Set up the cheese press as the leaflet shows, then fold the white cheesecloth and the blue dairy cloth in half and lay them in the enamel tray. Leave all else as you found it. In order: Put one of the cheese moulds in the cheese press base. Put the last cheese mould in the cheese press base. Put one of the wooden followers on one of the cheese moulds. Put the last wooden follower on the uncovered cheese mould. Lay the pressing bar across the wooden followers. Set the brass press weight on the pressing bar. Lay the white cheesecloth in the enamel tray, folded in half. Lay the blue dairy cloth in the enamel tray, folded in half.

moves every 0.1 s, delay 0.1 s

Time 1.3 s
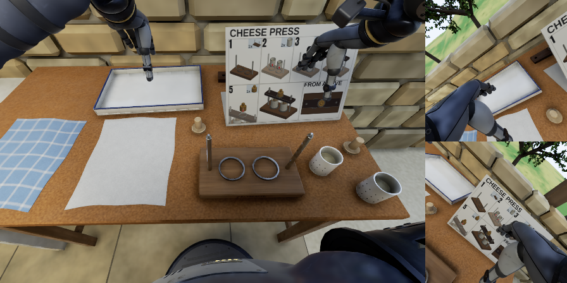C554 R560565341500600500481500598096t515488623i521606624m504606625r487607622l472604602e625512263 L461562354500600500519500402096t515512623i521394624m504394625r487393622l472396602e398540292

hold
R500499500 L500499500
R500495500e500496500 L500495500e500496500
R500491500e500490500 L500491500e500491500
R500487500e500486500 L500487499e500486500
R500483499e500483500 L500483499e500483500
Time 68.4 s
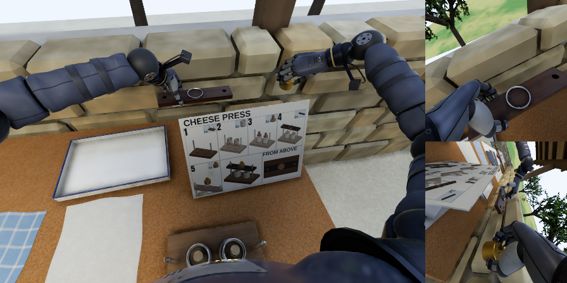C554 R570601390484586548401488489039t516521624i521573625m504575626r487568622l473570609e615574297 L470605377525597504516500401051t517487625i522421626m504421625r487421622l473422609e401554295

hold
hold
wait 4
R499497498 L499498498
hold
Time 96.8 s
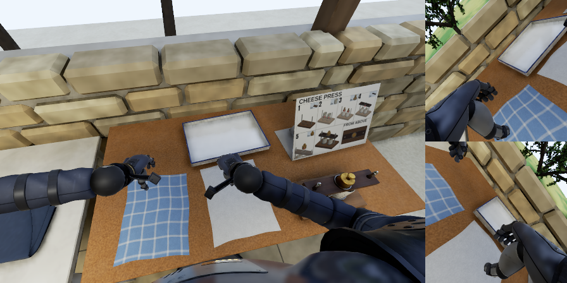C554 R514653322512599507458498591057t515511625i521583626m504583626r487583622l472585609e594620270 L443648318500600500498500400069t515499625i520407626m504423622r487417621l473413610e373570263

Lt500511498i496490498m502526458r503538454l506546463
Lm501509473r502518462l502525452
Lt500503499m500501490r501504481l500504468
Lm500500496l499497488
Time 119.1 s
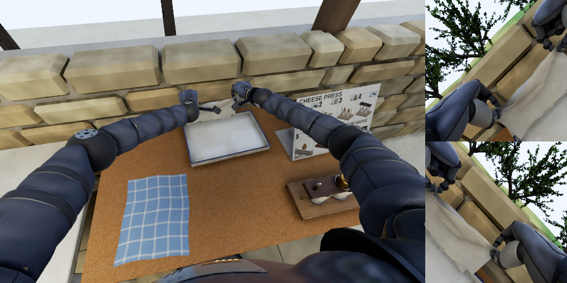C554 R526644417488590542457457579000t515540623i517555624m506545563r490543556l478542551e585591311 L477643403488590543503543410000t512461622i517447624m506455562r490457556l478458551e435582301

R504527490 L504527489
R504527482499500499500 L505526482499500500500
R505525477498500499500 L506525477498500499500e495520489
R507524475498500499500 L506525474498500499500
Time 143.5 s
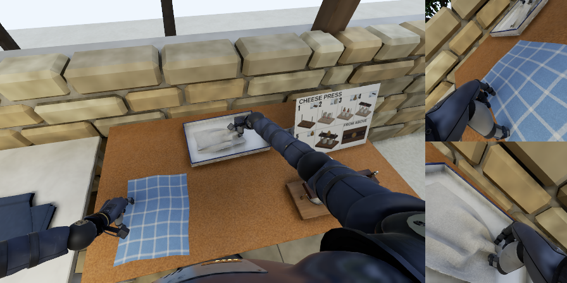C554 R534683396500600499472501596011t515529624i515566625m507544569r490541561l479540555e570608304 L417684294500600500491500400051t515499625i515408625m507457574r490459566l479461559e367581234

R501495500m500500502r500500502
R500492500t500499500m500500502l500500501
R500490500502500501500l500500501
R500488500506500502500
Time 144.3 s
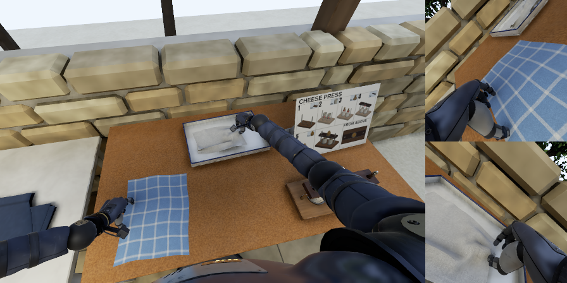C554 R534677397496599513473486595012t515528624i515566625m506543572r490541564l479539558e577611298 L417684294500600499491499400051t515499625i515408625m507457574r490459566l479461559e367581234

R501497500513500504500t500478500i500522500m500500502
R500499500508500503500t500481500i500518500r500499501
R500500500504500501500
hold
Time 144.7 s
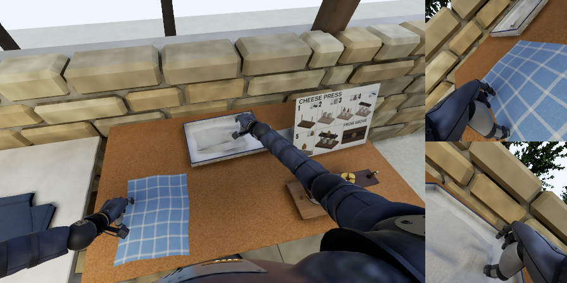C554 R534675398490594532474467591045t515506625i515588626m506543574r490540566l479539559e579616292 L417684294500600500491500400051t515499625i515408625m507457574r490459566l479461559e367581234

Rt500499500
hold
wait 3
R499500501
hold
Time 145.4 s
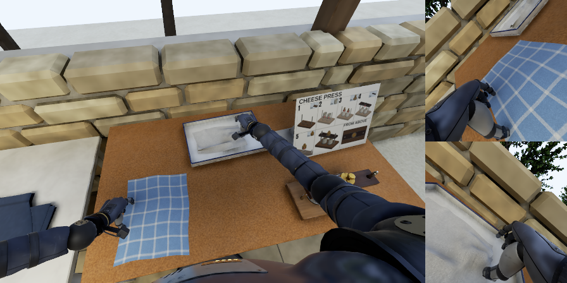C554 R534675398491594533474466590048t515503625i515590626m506543574r490540566l479539559e579617291 L417684294500600499491499400051t515499625i515408625m507457574r490459566l479461559e367581234

hold
R500500500499500500500
R500502502494500499500
R500504504488500497500
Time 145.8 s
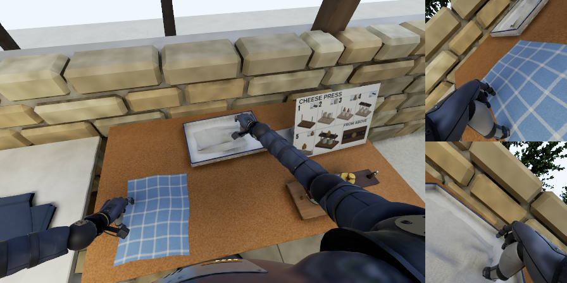C554 R534675398491594532474467591048t515503625i515590626m506543574r490540566l479539559e578616291 L417684294500600499491499400051t515499625i515408625m507457574r490459566l479461559e367581234

R500505504485500495500
R501507504484500495500
R500508503485500496500
R500509502487500496500
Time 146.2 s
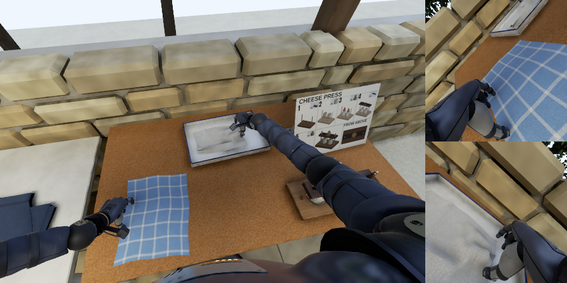C554 R534678399497600509472491596048t515503625i515590626m506543574r490540566l479539559e575609301 L417684294500600499491499400051t515499625i515408625m507457574r490459566l479461559e367581234

R500510501492500497500
R501510500
R501509500
R501506500
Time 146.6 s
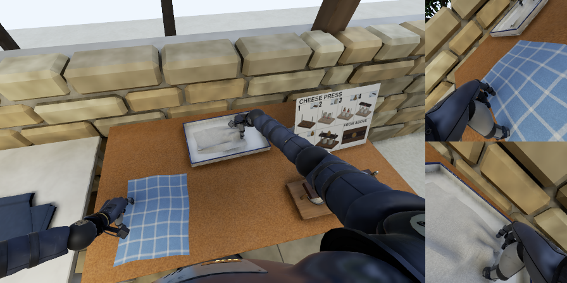C554 R534682399500600499472501596048t515503625i515590626m506543574r490540566l479539559e569606307 L417684294500600499491499400051t515499625i515408625m507457574r490459566l479461559e367581234

R500503500
hold
R500502499
R501502497i500501499
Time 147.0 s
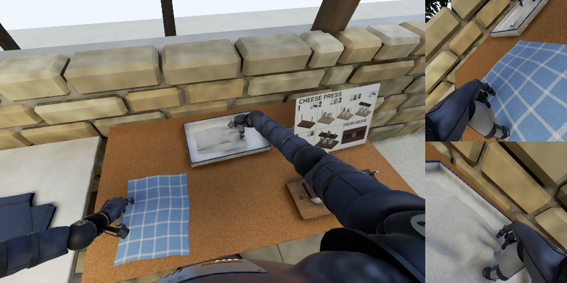C554 R534684399500600499472501596049t515503624i515590626m506543574r490540566l479539559e567606307 L417684294500600500491500400051t515499625i515408625m507457574r490459566l479461559e367581234

R502502495
R503502493
R504502491
R504502491t501500500
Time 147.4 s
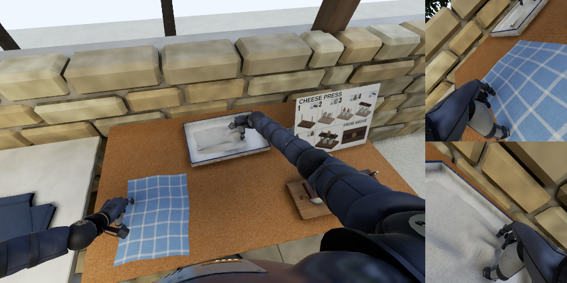C554 R535684398500600499472501596049t515504624i515591625m506543574r490540566l479539559e570607305 L417684294500600499491499400051t515499625i515408625m507457574r490459566l479461559e367581234

R503502492
R503502493i500499501
R503502495
R502502496i500499500
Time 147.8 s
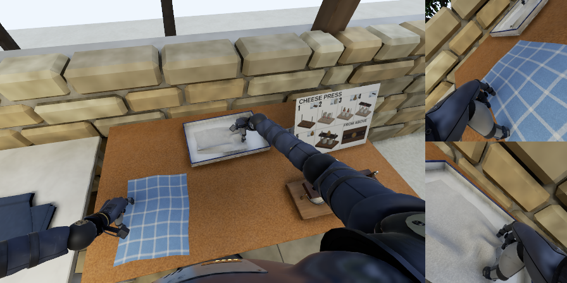C554 R536684394500600499472501596048t515504624i515591625m506543574r490540566l479539559e573609303 L417684294500600500491500400051t515499625i515408625m507457574r490459566l479461559e367581234

R501499497t500499500
R501496499
R501491500
R500487500
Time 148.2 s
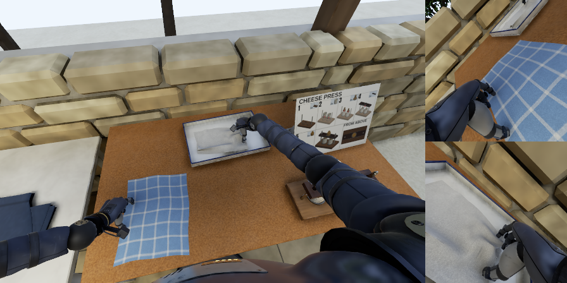C554 R536682393500600499472501596048t515503624i515590625m506543574r490540566l479539559e575609302 L417684294500600499491499400051t515499625i515408625m507457574r490459566l479461559e367581234

R500487499
R500489500e508496501
R500494500e505496502
R500498500
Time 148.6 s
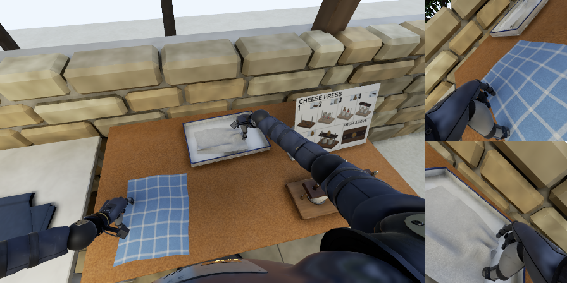C554 R536677394501600500472501596048t515503624i515590625m506543574r490540566l479539559e578608302 L417683294500600500491500400051t515499625i515408625m507457574r490459566l479461559e367581234

hold
R500500500
R500498500t500498500i500502500
R499491498
R496485494i500502500
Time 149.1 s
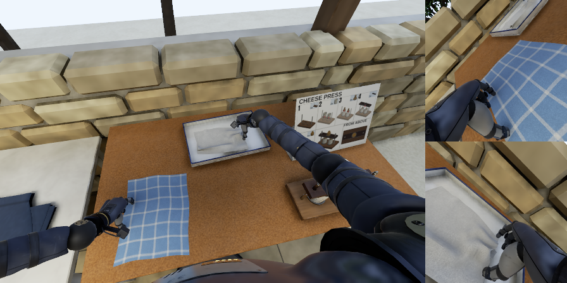C554 R536677393500600499472501596049t515503625i515590625m506543574r490540566l479539559e579607302 L417684294500600499491499400051t515499625i515408625m507457574r490459566l479461559e367581234

R488488482
R478494469
R472498461500499500500
R471499459
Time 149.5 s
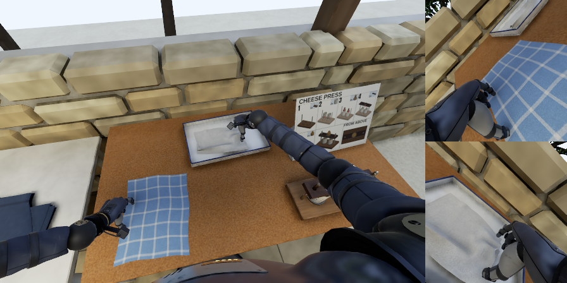C554 R531672386500600500472500596051t515502625i515592625m506543574r490540566l479539559e583609297 L417684294500600499491499400051t515499625i515408625m507457574r490459566l479461559e367581234

R471500459
R471501460499499501500
R471501460
R471500459500499500500
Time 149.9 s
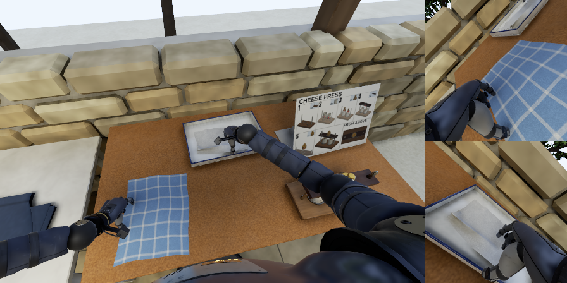C554 R518672368500600500471500596051t515502625i515592625m506543574r490540566l479539559e584616289 L417684294500600499491499400051t515499625i515408625m507457574r490459566l479461559e367581234

R470500459500499500500
R470500459e491511487
R470500459499499500500
R471500460
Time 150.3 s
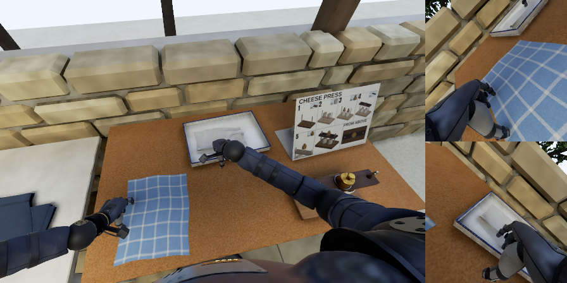C554 R506672352500600500470500595051t515502625i515592625m506543574r490540566l479539559e581621282 L417684294500600499491499400051t515499625i515408625m507457574r490459566l479461559e367581234

R471500460500499500500
R472500460500499500500
R471500459
R471500459500499500500
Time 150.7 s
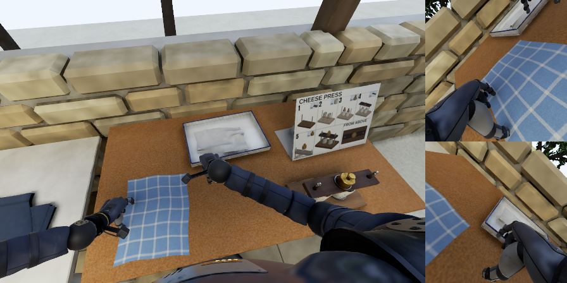C554 R494672334500600500469500595051t515502625i515592625m506543574r490540566l479539559e574627275 L417684294500600499491499400051t515499625i515408625m507457574r490459566l479461559e367581234

R471501459e480509485
R471502460
R472507462499499500500
R474513464
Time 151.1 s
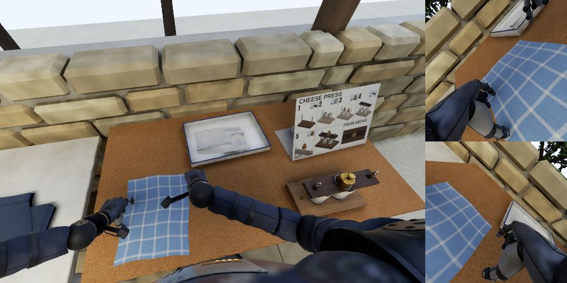C554 R479672313500600500468500595051t515502625i515592625m506543574r490540566l479539559e565631267 L417683294500600499491499400051t515499625i515408625m507457574r490459566l479461559e367581234

R480518471
R486520480
R493517489
R498513497
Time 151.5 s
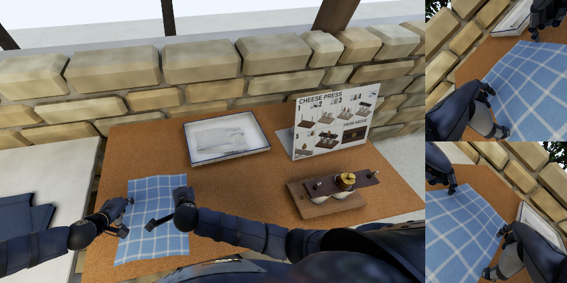C554 R470679301500600499467501595051t515502625i515592625m506543574r490540566l479539559e558633260 L417683294500600500491500400051t515499625i515408625m507457574r490459566l479461559e367581234

R500508500
hold
hold
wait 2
R500503500501499500500 L501502499
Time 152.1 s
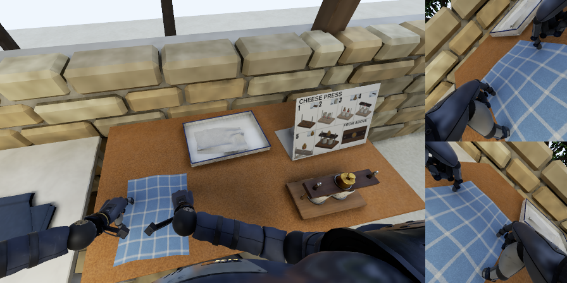C554 R469683300500600499467501595051t515502625i515592625m506543574r490540566l479539559e557633259 L417683294500600500491500400051t515499625i515408625m507457574r490459566l479461559e367581234

R500506500 L502504498499500500500
R500507500 L502505498
R500506500 L501505499
R500505499 L501505500
